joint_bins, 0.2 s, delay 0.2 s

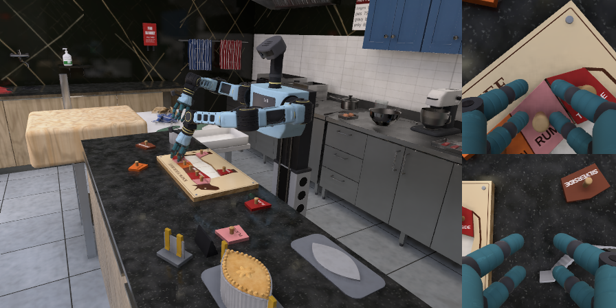R joints 94 87 -78 127 -96 84 -49, 448 -332 182, 42 1 -91, 1 -100 -1, 27, tips 19 -22 131, 19 22 131, -19 22 131, -19 -22 131. L joints 88 4 -97 75 -103 63 -55, 539 -106 47, 30 -25 -92, -64 -76 -1, 21, tips 19 19 132, 19 -18 131, -19 -18 131, -19 19 131. Torso joints 785. Base. Camera 1043 1321 612, -46 -82 -34, -88 48 3

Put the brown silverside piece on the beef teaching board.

126 123 126 122 122 129 138 62 128 128 128 128 128 128 128 128 128 128 128 128 134 130 133 131 133 134 127 62 128 129 128 128 127 128 128 127 128 128 129 128 128 128 128 128
